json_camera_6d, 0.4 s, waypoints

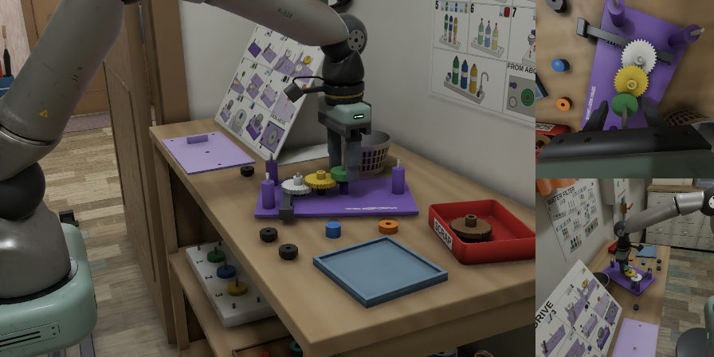R 132 -17 1027, 5 93 36, -32 -32 89, 59. Base. Camera 1214, -5 -93 -35
{"arm": {"position": [0.132, -0.017, 1.027], "rotation": [-0.946, 0.160, -0.283, -0.321, -0.321, 0.891], "gripper": 0.059}, "base": [0.000, 0.000, 0.000]}

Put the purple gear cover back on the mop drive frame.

{"arm": {"position": [0.132, -0.028, 1.023], "rotation": [-0.945, 0.160, -0.284, -0.322, -0.320, 0.891], "gripper": 0.060}, "base": [0.000, 0.000, 0.000]}
